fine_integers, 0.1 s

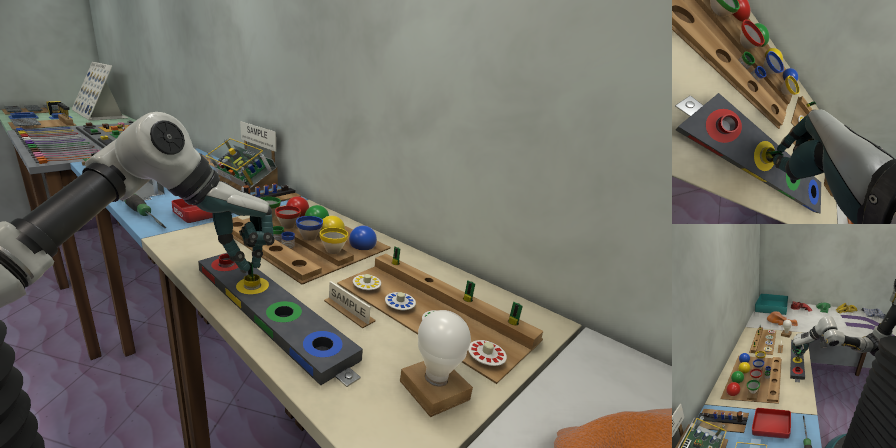R 389 -360 63, -6 -26 -96, 93 -36 4, 0, tips 15 36 124, 16 55 126, 6 44 69, -10 41 62, -21 40 56. Base. Camera -51 -738 372, 82 42 -39, 48 -88 4
38880,-36048,6332,24380,16580,-2932,0,1496,3582,12441,1608,5508,12590,636,4372,6936,-970,4081,6235,-2124,4010,5589,0,0,0

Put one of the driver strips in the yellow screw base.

38907,-36069,6124,24381,16577,-2929,0,1545,4007,12365,1733,5036,12465,633,4368,6989,-978,4048,6265,-2119,4007,5625,4,-4,0
